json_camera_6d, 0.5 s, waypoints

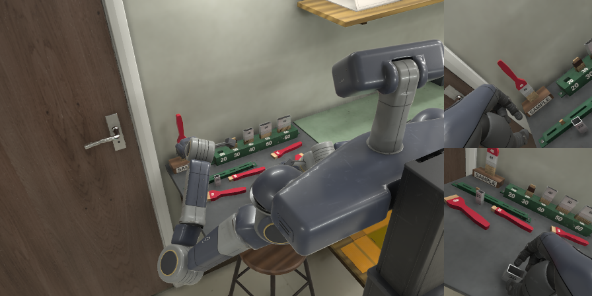R 210 137 1322, -17 85 51, -41 -53 74, 13, tips 15 27 124, 15 66 125, 6 44 74, -10 40 66, -21 39 60. L -92 43 1281, -4 60 80, 35 76 -55, 8, tips 15 -31 124, 15 -63 125, 7 -44 74, -10 -41 66, -21 -39 59. Base. Camera 959, -7 -80 -60
{"right": {"position": [0.210, 0.137, 1.322], "rotation": [-0.896, 0.082, -0.436, -0.411, -0.527, 0.744], "gripper": 0.013, "thumb": [0.015, 0.027, 0.124], "index": [0.015, 0.066, 0.125], "middle": [0.006, 0.044, 0.074], "ring": [-0.010, 0.040, 0.066], "little": [-0.021, 0.039, 0.060]}, "left": {"position": [-0.092, 0.043, 1.281], "rotation": [0.938, -0.255, 0.237, 0.346, 0.759, -0.552], "gripper": 0.008, "thumb": [0.015, -0.031, 0.124], "index": [0.015, -0.063, 0.125], "middle": [0.007, -0.044, 0.074], "ring": [-0.010, -0.041, 0.066], "little": [-0.021, -0.039, 0.059]}, "base": [0.000, 0.000, 0.000]}

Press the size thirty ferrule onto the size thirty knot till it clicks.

{"right": {"position": [0.210, 0.140, 1.324], "rotation": [-0.897, 0.082, -0.435, -0.410, -0.527, 0.745], "gripper": 0.001, "thumb": [0.015, 0.035, 0.124], "index": [0.016, 0.057, 0.125], "middle": [0.006, 0.044, 0.075], "ring": [-0.010, 0.041, 0.066], "little": [-0.021, 0.039, 0.060]}, "left": {"position": [-0.092, 0.043, 1.281], "rotation": [0.938, -0.255, 0.236, 0.346, 0.759, -0.552], "gripper": 0.008, "thumb": [0.015, -0.031, 0.124], "index": [0.015, -0.063, 0.125], "middle": [0.007, -0.044, 0.074], "ring": [-0.010, -0.041, 0.066], "little": [-0.022, -0.039, 0.059]}, "base": [0.000, 0.000, 0.000]}
